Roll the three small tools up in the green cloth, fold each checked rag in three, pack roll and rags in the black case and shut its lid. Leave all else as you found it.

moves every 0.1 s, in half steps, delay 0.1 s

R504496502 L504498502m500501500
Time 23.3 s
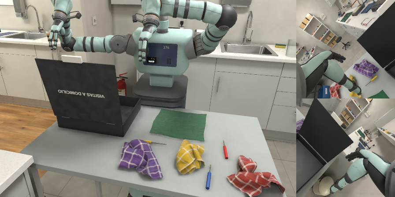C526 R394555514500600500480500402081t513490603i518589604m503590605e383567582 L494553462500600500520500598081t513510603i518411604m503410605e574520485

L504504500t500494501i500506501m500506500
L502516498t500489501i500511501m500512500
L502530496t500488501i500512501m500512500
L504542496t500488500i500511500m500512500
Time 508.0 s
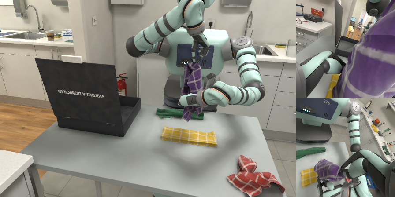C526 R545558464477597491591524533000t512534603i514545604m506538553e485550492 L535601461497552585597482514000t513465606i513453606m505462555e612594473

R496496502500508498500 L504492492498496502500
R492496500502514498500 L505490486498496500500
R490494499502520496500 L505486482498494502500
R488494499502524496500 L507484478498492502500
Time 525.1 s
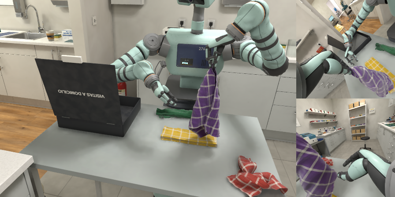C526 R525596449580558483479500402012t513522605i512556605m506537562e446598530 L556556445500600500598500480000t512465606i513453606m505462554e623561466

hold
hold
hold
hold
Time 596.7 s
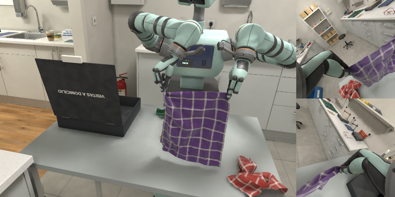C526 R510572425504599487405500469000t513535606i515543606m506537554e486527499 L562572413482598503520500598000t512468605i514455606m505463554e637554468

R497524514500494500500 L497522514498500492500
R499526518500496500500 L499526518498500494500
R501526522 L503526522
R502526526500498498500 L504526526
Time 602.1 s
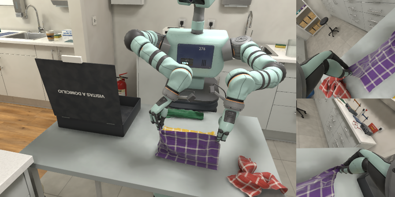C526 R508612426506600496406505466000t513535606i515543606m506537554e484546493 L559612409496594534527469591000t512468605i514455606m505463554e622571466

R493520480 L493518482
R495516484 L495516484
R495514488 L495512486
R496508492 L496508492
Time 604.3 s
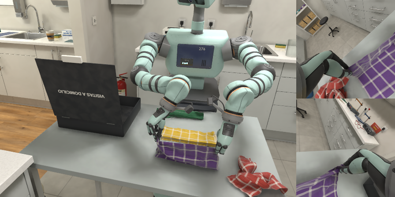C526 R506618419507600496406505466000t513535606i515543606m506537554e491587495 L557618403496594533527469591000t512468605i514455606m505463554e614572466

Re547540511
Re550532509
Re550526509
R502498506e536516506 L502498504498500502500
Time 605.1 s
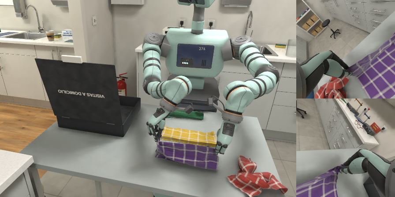C526 R507620421506600494406504466000t513535606i515543606m506537554e503599499 L558620404493596526528477593000t512468605i514455606m505463554e621575467

R505510518496500502500 L507510524478500507500
R505512522492500502500 L506512526475500509500
R507514524490498501500 L506514526475500509500
R507516524488496503500 L506514528478500507500
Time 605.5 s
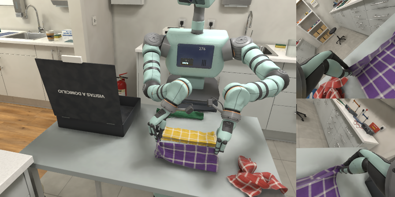C526 R508623425505599489406501465000t513535606i515543606m506537554e503607504 L559623409488599507528496596000t512468605i514455606m505463554e634580469

R507516524486496503500 L506514528478500507500
R506516526484494503500e472534528 L508516529478500507500
R506516526482494505500 L508516529478500507500
R506516526484494503500 L506516528478500507500
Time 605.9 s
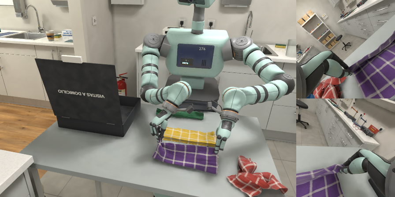C526 R509627430502597476408493461000t512535606i515543605m506537554e498615511 L560627414483598490528515595000t512468605i514455606m505463554e642587474

R506516526486494503500 L506518528480500507500
R507518524486496503500 L506518528482500507500
R507518524486496503500 L508518527482500505500
R505518524488494503500 L508518527484500505500
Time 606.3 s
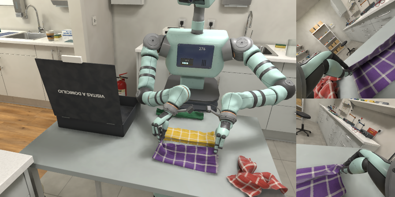C526 R511631434501594465410486459000t512535606i515543605m506537554e493621518 L562631420478594475527531591000t512468605i514455606m505463554e648595479

R498498500500500500500 L496496500500500500500
R496494498
hold
hold
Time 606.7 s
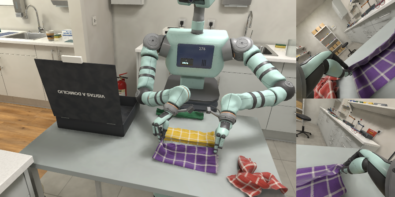C526 R511631434501594465410486459000t512535606i515543605m506537554e493620517 L562631419478594475527531591000t512468605i514455606m505463554e648595479

hold
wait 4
Re473482488
Re445462475
Re436446468
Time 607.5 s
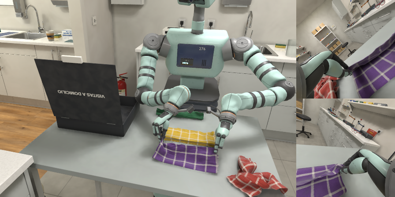C526 R511630434501594465410485459000t512535606i515543605m506537554e488617515 L562631419478594475527531591000t512468605i514455606m505463554e648595479

Re436436464
R500498502500500500500
hold
hold
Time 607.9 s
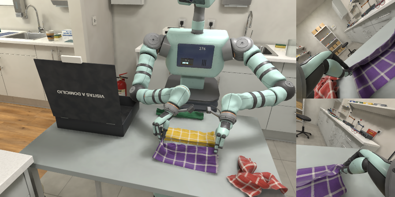C526 R511630434500594465410485459000t512535606i515543605m506537554e486615514 L562631419478594475527531591000t512468605i514455606m505463554e648595479

hold
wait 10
R498500502e494490500 L500498502
Re494480502 L500500502e494494504
Re494472504 Le492488508
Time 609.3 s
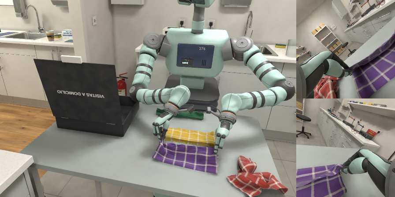C526 R511631434500594465410485459000t512535606i515543605m506537554e485613514 L562631419478594475527531591000t512468605i514455606m505463554e647594480

Re496464506 L498498504e491482510
Re496458508 Le489478513
Re498456508 Le489478513
Re500458506 L500498504e487478513
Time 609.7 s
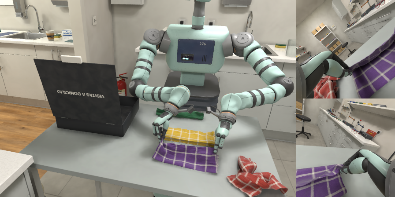C526 R511630434500593465410485459000t512535606i515543605m506537554e484605516 L562631419478594475527531591000t512468605i514455606m505463554e646589483

R500498502e500462506 Le489480511
Re500466504 L500498502e489482509
R500496502e500476502 L500496502e492486506
Re500486502 Le494492504
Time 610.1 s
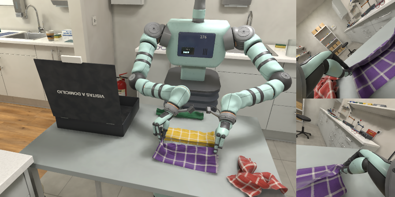C526 R511630434500594465410485459000t512535606i515543605m506537554e485598517 L562631419478594475527531591000t512468605i514455606m505463554e644585485

hold
hold
hold
hold
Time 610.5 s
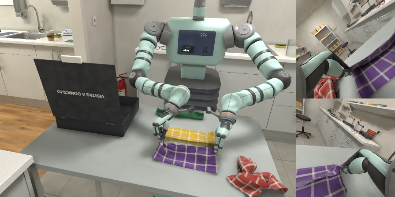C526 R511631434500594465410485459000t512535606i515543605m506537554e485597517 L562632419478594475527530591000t512468605i514455606m505463554e644585485

hold
R500496504500498500500 L500496504
R500500506502496500500 L500498506498500500500
R500502508502494500500 L502502508496500502500
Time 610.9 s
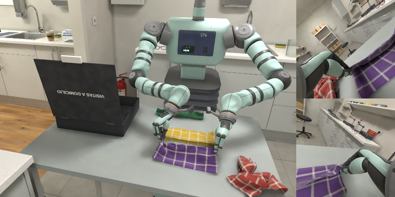C526 R511631434501594465411485458000t512535606i515543605m506537554e484597517 L562632420478594474527531591000t512468605i514455606m505463554e644586485

R500504508504492500500 L501502510494500502500
R501506510506488500500 L503504512494500502500
R501508512506488500500 L503506514494502504500
R499506510504490500500 L501504512492502504500
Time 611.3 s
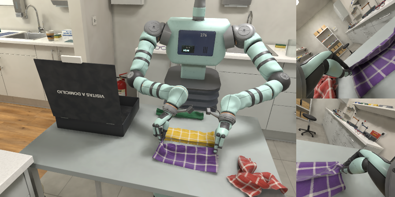C526 R512633436503595469414487450000t512535606i515543605m506537554e481598519 L563633422476593470527536590000t512467605i514455606m505463554e646589488

R502504508504490500500 L501504510494500502500
R502504508504492500500 L502502508496500500500
R500502506 L502502506
R500500504500498500500 L502500504498500502500
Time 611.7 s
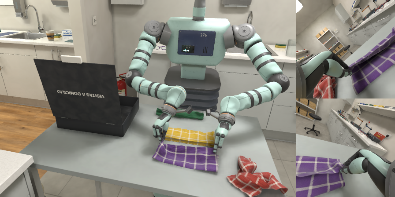C526 R512635437504596472417488445000t512535606i515543605m506537554e480598519 L563635423476591467527539588000t512467605i514455606m505463554e646591490

hold
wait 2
R500498504 L500498504
R500500506 L500500508498500500500
R502504508 L501504510496500500500
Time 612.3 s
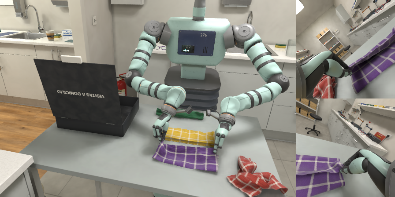C526 R512635438505596472418488445000t512535606i515543605m506537554e479598520 L563635424475591467527540588000t512467605i514455606m505463554e647592491

R503506510 L503508512496500502500
R503508512 L503510514494500502500
R503510512 L503510514492500502500
R503510512 L503510514494500502500
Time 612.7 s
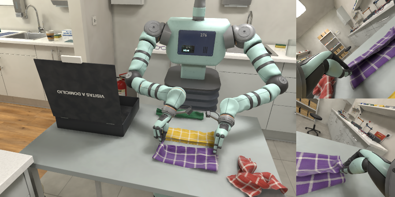C526 R512637440505596472418488445000t512535606i515543605m506537554e480599521 L564638426474589463526543586000t512467605i514455606m505463554e648595494

R501508512 L503508512496500502500
R502506508 L504504508496500502500
R502504506 L502504506
L500500504498500500500
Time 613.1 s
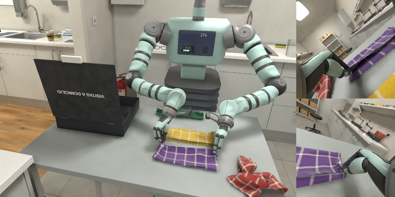C526 R513640441505596472418488445000t512535606i515543605m506537554e480601522 L564640428473588460526546585000t512467605i514455606m505463554e648598497

hold
hold
L500496504t501489497
R500494504t501506498i500496498m500500502 Lt501494498i501506498m500500502
Rt501495499i499506500m500500505 L502494504t501503499i500496500m500500505
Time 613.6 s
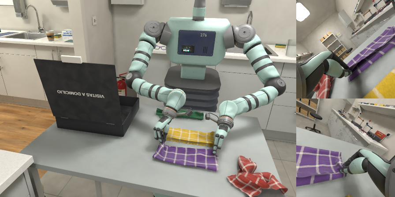C526 R513640441505596472418488445000t512535606i515543605m506537554e480601523 L564640428473587460526547584000t512467605i514455606m505463554e648598497

R498494506t501488499i497516501m500500508 L504494504t500510499i499488500m500499506
R498494506t501488499i497515500e494494498 L504494504t500511499i499488499m500500505
R498496506i498511498 L502494506i499492499m500500502
R500494508t500496500i500504499 L504494506t500504500m500500501
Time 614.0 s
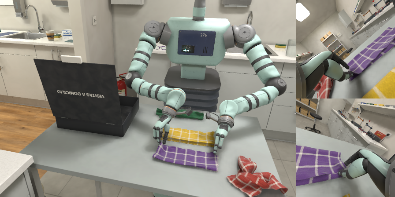C526 R513639442505596471418487445009t513524605i513555606m506537562e479600523 L565639429473587460526547584010t513476604i513445605m505463561e649598497

R499492510i500501500 L504494508t500501500m500500501
R497490512 L505490510
R497488514 L507488512e510492499
R499482514 L505484512
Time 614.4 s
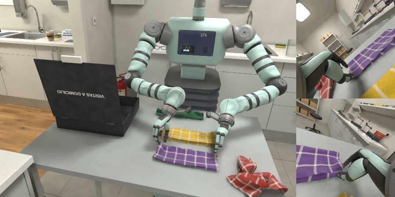C526 R512638444505596472418488445013t513522605i513557605m506537562e478601524 L566638430473587459526547584012t513478604i513443605m506463562e651597498

R497478514 L505478512
R497474514 L507472510
R497468510 L506468508
R498464506 L504464506
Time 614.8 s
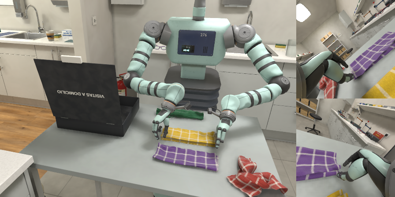C526 R512633447505596472418488445013t513522605i513557605m506537562e477602526 L568633432473587460526547584012t513478604i513443605m506463562e654595498

R498466504 L502464502
R498478502e496494494 L500478502
L500492502
R500496502
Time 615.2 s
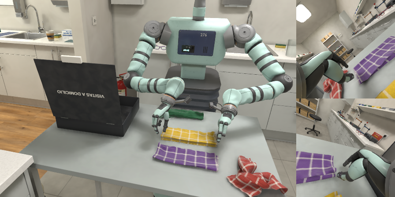C526 R512628447505596472418488445013t513522605i513557605m506537562e476601525 L568628433473587460526547584012t513478604i513443605m506463562e655594497

hold
L500496502
R502492502502496500500 L502490502502500498500
R506484502502490500500 L506484502504498496500
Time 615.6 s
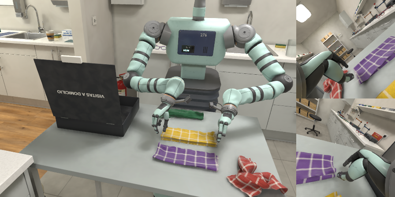C526 R512627447505596472418488444013t513522605i513557605m506537562e476601525 L568627433474588460526546585012t513478604i513443605m506463562e655593497

R510476501504486500500 L510480503508496494500e505476484
R512470499506482500500 L514474501510496495500
R514460499506478502500 L518466501514496493500
R516454499506474502500 L520462501517496489500
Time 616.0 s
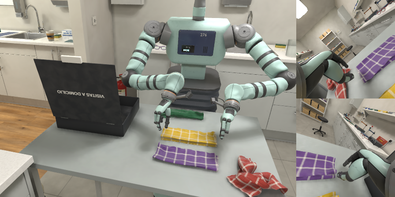C526 R515621447507597477427489433013t513522605i513557605m506537562e475598523 L571622433479592467525538589012t513478604i513443605m506463562e657587493

R518454499508472502500 L520462501517496489500
R520458497508470502500e487468477 L522464501517496489500
R526466496506470500500e487468477 L526470500515496491500
R530472494504470498500 L530476498512496493500
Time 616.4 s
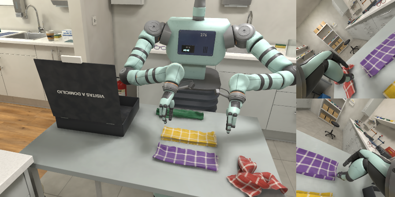C526 R520613446510598484444492417013t513522605i513557605m506537562e472592518 L577616433487597478525525594012t513478604i513443605m506463562e659579490

R533476492502470498500 L534478498510496495500
R535476492502472498500 L534480498510498495500
R534478494504472498500 L534482496510498495500
R535478492502470498500 L534482496510498495500
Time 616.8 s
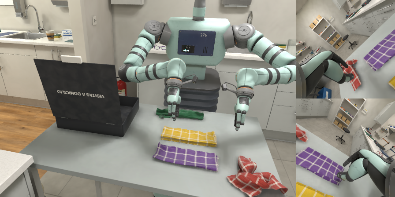C526 R528608444514598490464495407013t513522605i513557605m506537562e472587515 L585612432491599486524516596012t513478604i513443605m506463562e664573490

R535478492502470498500 L532482496510496493500
R533478492504470498500 L532482498510496493500
R533478492502470498500 L532482498510498495500
R535480492502472498500 L532482498508498494500
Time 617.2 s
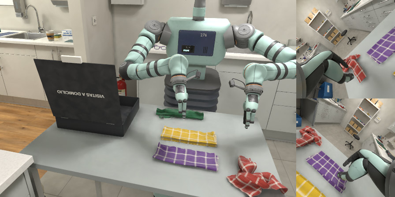C526 R535604442516599496487498401013t513522605i513557605m506537562e474583511 L593609431496600494522507597012t513478604i513443605m506463562e667567490

R530480494502474498500 L528484498508498494500
R522482495502480498500 L524486497506498496500
R516488497502486498500 L516488499504498498500
R512492499500488500500 L510490501504500498500
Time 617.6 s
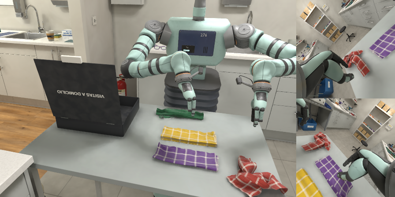C526 R541601440518598500503500400013t513522605i513557605m506537562e477580508 L598606430499600499521502598012t513478604i513443605m506463562e669563491

L504494502502500498500
R500496504
R498496504
hold
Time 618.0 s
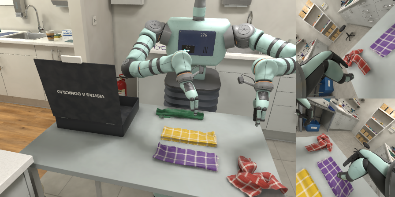C526 R542601440517598501506500400013t513522605i513557605m506537562e477580508 L599606430500600500521500598012t513478604i513443605m506463562e669563491

hold
L502502502498502502500
L502508502494506504500
L504514502492510506500
L506522504490512507500
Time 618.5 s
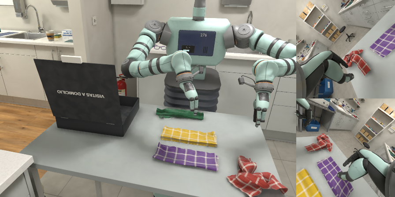C526 R542601440517598501506500400013t513522605i513557605m506537562e477580508 L599608430498600497524504597012t513478604i513443605m506463562e671565493

L508530502485516511500
L508536502481520513500
L510536503481520513500e522520533
L510536503481520513500
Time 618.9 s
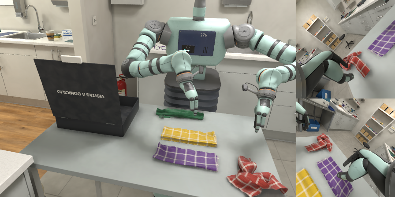C526 R542601440517598501506500400013t513522605i513557605m506537562e477580508 L601615430488598486536517592012t513478604i513443605m506463562e677569500

L508538502481520513500
L508538500481520513500
L506538500481520513500
L502540498483520515500
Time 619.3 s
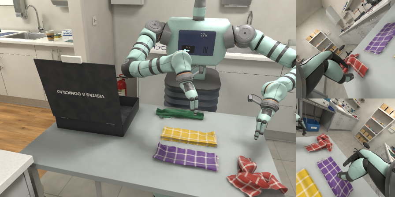C526 R542601440517598501506500400013t513522605i513557605m506537562e477580508 L603624429476594475547533582012t513478604i513443605m506463562e679575507

L498542496485520515500
L496542496487520515500
L494536496487518515500
L494528496489514513500
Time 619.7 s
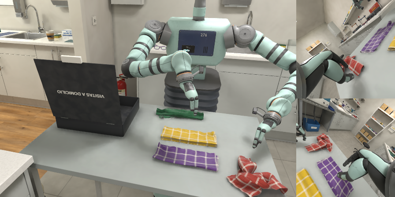C526 R542601440517598501506500400013t513522605i513557605m506537562e477580508 L603634428462587470554548569012t513478604i513443605m506463562e677579506

L496520498493512510500
L496512500496508506500
L496504500
L498500502
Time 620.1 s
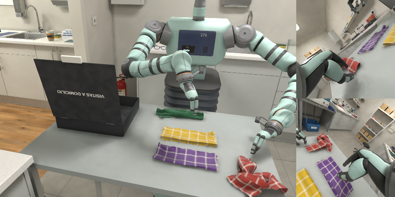C526 R542601440517598501506500400013t513522605i513557605m506537562e477580508 L602639427454583469556554563012t513478604i513443605m506463562e675580504

hold
hold
hold
hold
L500496500500504500500
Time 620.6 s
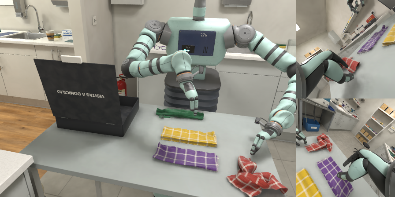C526 R542601440517598501506500400013t513522605i513557605m506537562e477580508 L602639427454583469556554563012t513478604i513443605m506463562e675580504

L500496498500506500500
L500498496500508500500
L500498496500510500500
L502498492500512500500
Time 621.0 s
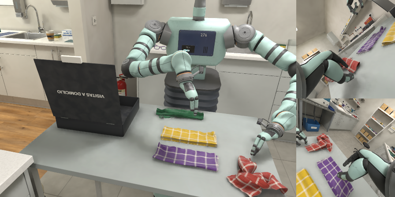C526 R542601440517598501506500400013t513522605i513557605m506537562e477580508 L602639426452583472559555559012t513478604i513443605m506463562e673577500

L505498490500516500500
L503498490500516500500
L501500490500516500500
L496500492500516500500
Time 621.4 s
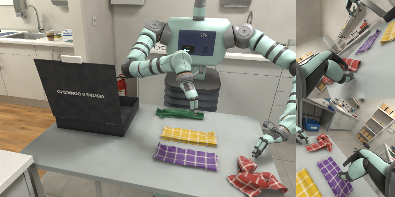C526 R542601440517598501506500400013t513522605i513557605m506537562e477580508 L603640423448583478566555551012t513478604i513443605m506463562e669573494

L492500492500514498500
L488502491498514498500
L486500491498512500500
L484500493500508500500
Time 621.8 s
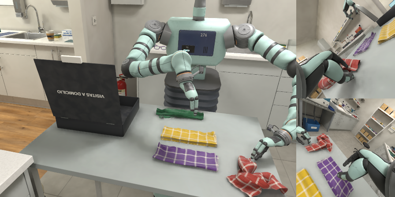C526 R542601440517598501506500400013t513522605i513557605m506537562e477580508 L601641421446583483571555544012t513478604i513443605m506463562e663573489

L484498495500506500500
L484498497
L484496499
L484496499
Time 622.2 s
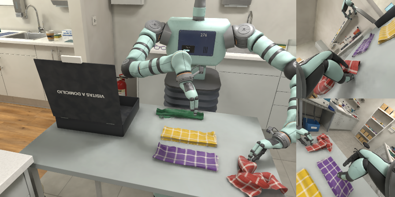C526 R542601440517598501506500400013t513522605i513557605m506537562e477580508 L598641419446583485572555542012t513478604i513443605m506463562e660574487

L482496499
L484496499
L488496499
L490496499
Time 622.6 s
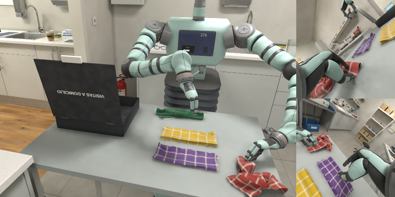C526 R542601440517598501506500400013t513522605i513557605m506537562e477580508 L594641418446583485572555542012t513478604i513443605m506463562e658574486

L492496502
hold
hold
hold
L502496502500502498500
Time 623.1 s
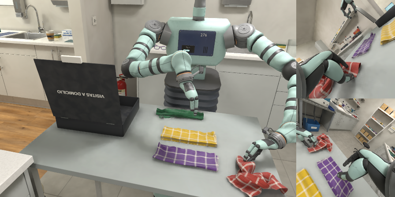C526 R542601440517598501506500400013t513522605i513557605m506537562e477580508 L594641418446583485572555542012t513478604i513443605m506463562e657574486

L506496502498504498500
L512494505496508498500
L514494503494510498500
L512494499492514498500
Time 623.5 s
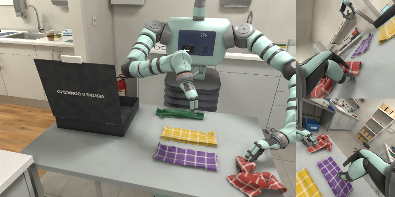C526 R542601440517598501506500400013t513522605i513557605m506537562e477580508 L596641418447583485575555536012t513478604i513443605m506463562e657574486

L508494496490516497500
L506496494488518495500
L504496494488518495500
L506496492490516497500
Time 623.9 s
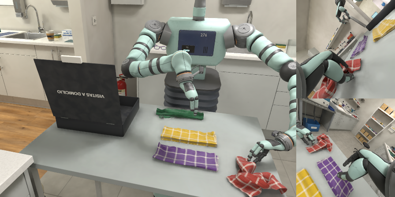C526 R542601440517598501506500400013t513522605i513557605m506537562e477580508 L598641417447583486581555521012t513478604i513443605m506463562e652575483

L506496492490516497500
L504496494490516497500
L502496496492512498500
L500494498494508498500
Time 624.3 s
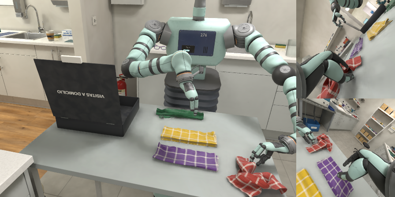C526 R542601440517598501506500400013t513522605i513557605m506537562e477580508 L600641415446583486583555508012t513478604i513443605m506463562e642578481

L500494502496506500500
L500494504498504500500
hold
hold
